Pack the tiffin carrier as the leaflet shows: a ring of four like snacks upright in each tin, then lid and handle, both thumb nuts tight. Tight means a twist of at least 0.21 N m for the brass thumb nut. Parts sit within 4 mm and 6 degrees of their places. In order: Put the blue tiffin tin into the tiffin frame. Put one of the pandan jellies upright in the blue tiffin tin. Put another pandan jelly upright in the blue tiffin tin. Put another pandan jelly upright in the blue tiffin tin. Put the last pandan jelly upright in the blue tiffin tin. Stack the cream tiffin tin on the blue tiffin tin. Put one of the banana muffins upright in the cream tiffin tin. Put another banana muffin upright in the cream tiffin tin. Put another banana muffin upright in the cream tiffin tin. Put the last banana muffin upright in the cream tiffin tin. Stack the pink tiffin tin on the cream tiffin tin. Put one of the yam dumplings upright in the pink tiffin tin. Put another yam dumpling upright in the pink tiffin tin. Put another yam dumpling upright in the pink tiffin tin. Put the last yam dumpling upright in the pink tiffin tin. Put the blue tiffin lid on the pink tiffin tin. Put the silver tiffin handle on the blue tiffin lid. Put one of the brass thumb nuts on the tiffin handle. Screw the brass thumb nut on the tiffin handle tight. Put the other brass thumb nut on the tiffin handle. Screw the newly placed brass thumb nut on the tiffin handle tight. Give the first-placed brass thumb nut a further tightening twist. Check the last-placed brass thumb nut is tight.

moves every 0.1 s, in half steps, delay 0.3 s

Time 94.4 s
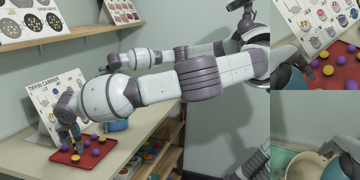C517 R445647718499600500439500579119t523476647i530636650m506634653e575587724 L440643515524596513570492429028t521475653i522408655m509446593e541552445

hold
R500500500
R500488500
R501472496
R504456484
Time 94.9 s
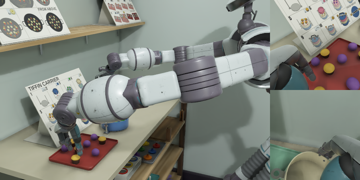C517 R445647718499600500439500579119t523475646i531635651m506634654e575587723 L440644515524596512570491430028t521475653i522408655m509446593e540552445

R509448465t496512502m501484502
R516436442500498500500e496476505
R517426427501496498500e492472503
R518420419499496497500e487470499
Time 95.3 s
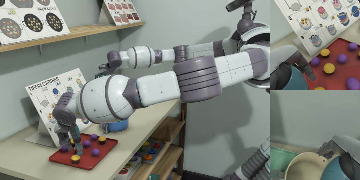C517 R445642717499600500439500579119t522475646i531635651m506633654e575585724 L440644515524596512570491430028t521475653i522408655m509446593e540552445

R521424416499496497500e485474494
R521422416499496497500t498511503e484474492
R522426412499494497500e479474488
R522434408e476478484
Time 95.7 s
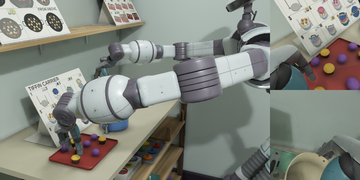C517 R448630705499600500438499578119t521475645i531634651m506633654e574580725 L440644515524596512570491430028t521475653i522408655m509446593e540553445

R523438404501496498500e473476481
R525446400501496498500
R524448396499494497500
R525456394499494497500
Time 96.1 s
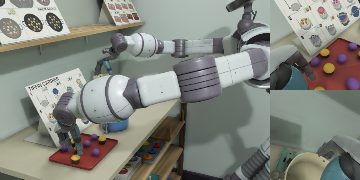C517 R454613685499600500435500576119t521474645i531633651m506632654e570575723 L440644515524596512570491430028t521475653i522408655m509446593e540552445

R526462392e461486462
R526468390501496498500e460480459
R526472390501494498500e460454464
R526476390e460426464
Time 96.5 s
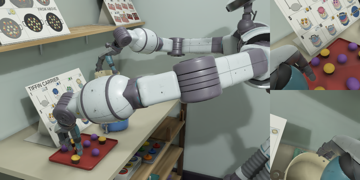C517 R459603664500600500432500574119t521474645i531633651m506632654e564573717 L440644515524596512570491430028t521475653i522408655m509446593e540552445

R527478388498496499500t499510503i498478505e463406462
R529480389498496499500e465400457
R528484391499494497500e466400449
R528490393e467406440
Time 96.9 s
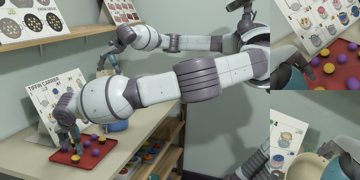C517 R464597641500600500430500572119t521474645i531633651m506632654e555564710 L440644515524596512570491430028t521475653i522408655m509446593e540553445

R526494398498496499500e468440439
R521506422e473480451
R512514451e482504470
R504512478498498499500e492504486
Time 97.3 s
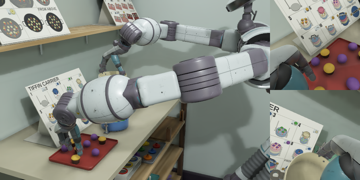C517 R470594618500600500428500569119t523473645i530633652m506631654e548543699 L440644515524596512570491430028t521475653i522408655m509446593e540552445

Re498502495
hold
hold
R500510500501500503500
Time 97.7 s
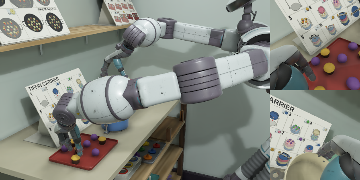C517 R473596606500600500427500569119t523473645i530633652m506631654e544541691 L440644514524596512571491430028t521475653i522408655m509446593e540553445

R497526501
R497540501501500503500
R499542502
R502538501
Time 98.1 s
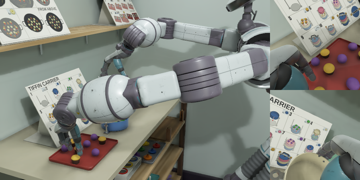C517 R473597606500600500427500568119t523473645i530633652m506631654e544542691 L440644515524596512570491430028t521475653i522408655m509446593e540552445

R502530501
R500516500t497512503m501486502
Re500496500
hold
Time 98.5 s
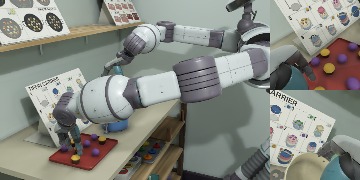C517 R473605606499600500427499568119t523473645i530633652m506631654e543547692 L440644515524596512570491430028t521475653i522408655m509446593e540552445

hold
hold
R500502500
R500504500
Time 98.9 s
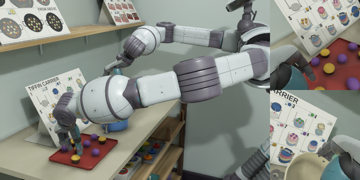C517 R473608606498600500427499568119t523473645i530633652m506631655e543547692 L440644515524596512570491430028t521475653i522408655m509446593e540552445

R500508500
R500510500
R500512500
R500510500
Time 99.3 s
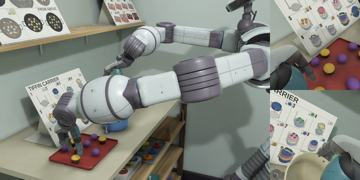C517 R473608606498600500427499568119t523473645i530633652m506631655e543547691 L440644515524596512570491430028t521475653i522408655m509446593e540552445

hold
R500500500t496511503i498478505m501485502
hold
hold
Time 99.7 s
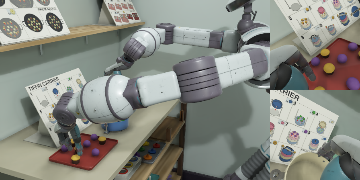C517 R473611606499600500427499568119t523473645i530633652m506631655e543549691 L440644515524596512570491430028t521475653i522408655m509446593e540552445

R500520500502500501500
R500544500
R500566500e497532497
R499582502t500521506i500484504m500489501e498536495
R499608502e498552495
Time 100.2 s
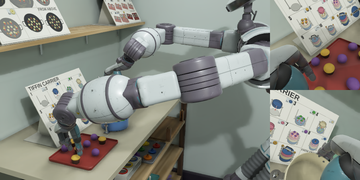C517 R473612606498600501427498568119t522473645i530632652m506631655e543550691 L440644515524596512570491430028t521475653i522408655m509446593e540552445

R499618504501500496500e498558495
R494594504e498546495
R497536503t497514505i499483506m500488501
R505510504t498504502i500494503m500496501
